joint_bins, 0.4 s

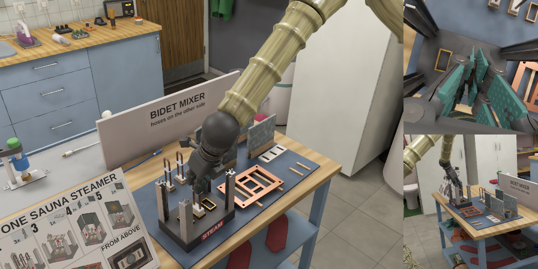R joints 129 2 49 108 95 51 104, 698 131 168, 40 -6 -91, -13 -99 1, 5. Torso joints 520. Camera 221 668 788, 54 -64 -54, -77 -64 -2

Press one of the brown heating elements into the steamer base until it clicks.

124 126 125 127 124 126 131 0 128
